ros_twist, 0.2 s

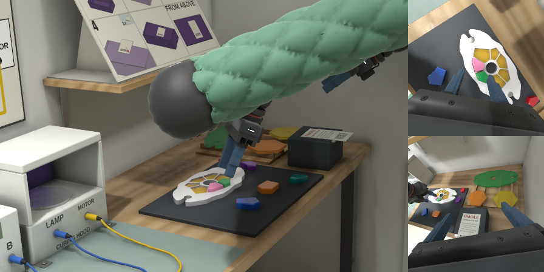R 497 -382 188, 77 24 -59, 21 -97 -11, 110. L 656 -44 68, 34 21 -92, 53 -85 0, 52. Camera 175 1313 578, 35 -89 -29, -93 -35 -4

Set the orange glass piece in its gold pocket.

right_twist: {linear: {x: 0.000, y: 0.000, z: 0.000}, angular: {x: 0.00, y: 0.00, z: 0.00}}
right_gripper: {position: 0.110}
left_twist: {linear: {x: -0.041, y: -0.017, z: 0.000}, angular: {x: 0.01, y: 0.04, z: -0.73}}
left_gripper: {position: 0.055}
